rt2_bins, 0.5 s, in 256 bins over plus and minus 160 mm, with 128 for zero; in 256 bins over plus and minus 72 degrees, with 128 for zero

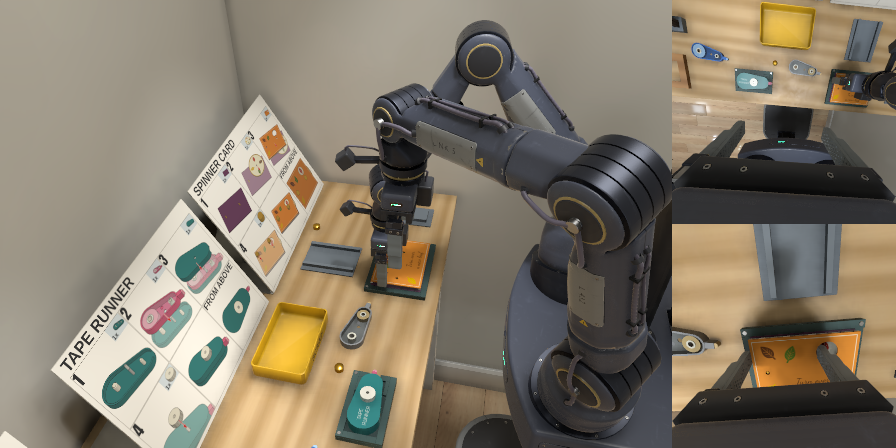R 440 -164 32, 0 0 -100, 0 -100 0, 93. L 371 67 324, 0 0 -100, 0 -100 0, 110. Base. Camera 257 795 955, 23 -74 -63, -97 -25 -5

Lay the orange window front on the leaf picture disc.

0 128 128 124 128 128 128 50 128 128 128 128 128 128 0 128 128 128
